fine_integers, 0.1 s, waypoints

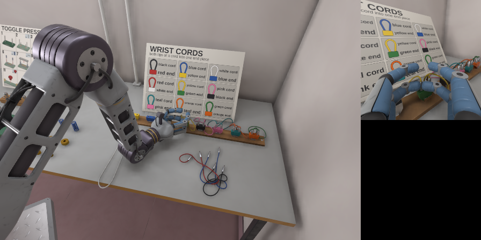R 936 282 67, 95 31 -1, 31 -95 1, 17, tips 18 -11 141, 18 23 145, -18 9 131, -18 -8 132. Camera 601 -259 622, 38 63 -67, 87 -49 3
93596,28197,6735,-20717,-3317,-20439,1721,1848,-1061,14083,1842,2260,14536,-1842,904,13068,-1842,-835,13152

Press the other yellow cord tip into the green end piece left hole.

93634,28188,6802,-20680,-3303,-20474,2053,1847,-1439,14038,1842,2403,14604,-1842,1189,13094,-1842,-1100,13152
